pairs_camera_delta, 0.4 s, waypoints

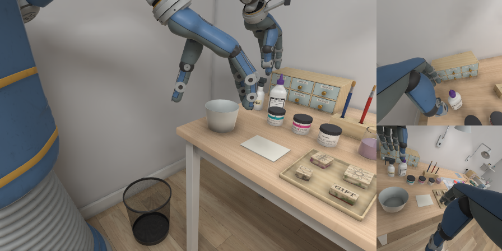R 61 -80 623, 0 89 46, 100 4 -8, 154, tips 26 -17 196, 37 167 199, 7 168 200, -22 168 194. L 346 -246 959, 17 92 36, -52 40 -75, 80, tips 27 -22 198, 37 -127 199, 7 -128 199, -22 -129 194. Camera 1186, 0 -89 -46

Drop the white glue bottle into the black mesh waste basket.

R: position x=+0 y=+0 z=+0 rotation rx=+0.1 ry=+0.0 rz=+0.0 | L: position x=+23 y=+37 z=+7 rotation rx=-0.3 ry=-0.3 rz=-1.3 grip=+1 thumb thumb_x=+0 thumb_y=-1 thumb_z=+0 index index_x=+0 index_y=+0 index_z=+0 middle middle_x=+0 middle_y=+0 middle_z=+0 ring ring_x=+0 ring_y=+1 ring_z=+0
